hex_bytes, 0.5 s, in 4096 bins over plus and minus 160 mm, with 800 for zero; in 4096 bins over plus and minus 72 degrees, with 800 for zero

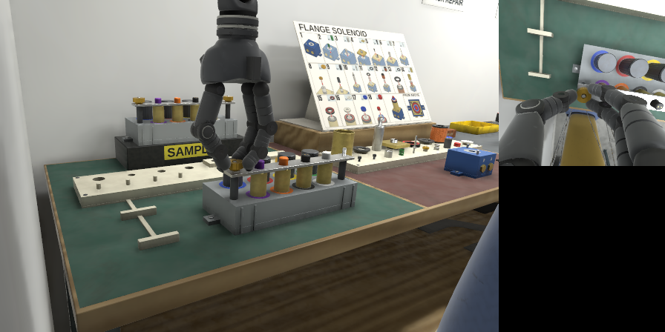R -19 147 545, 0 100 0, 79 0 61, 15, tips 0 -19 176, 15 19 177, -15 18 177. Base. Camera 268, 1 28 96, 100 -4 0

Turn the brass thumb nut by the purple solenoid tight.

81A80A7FE8027FEDF4FEB800800800800800800800800800800800800
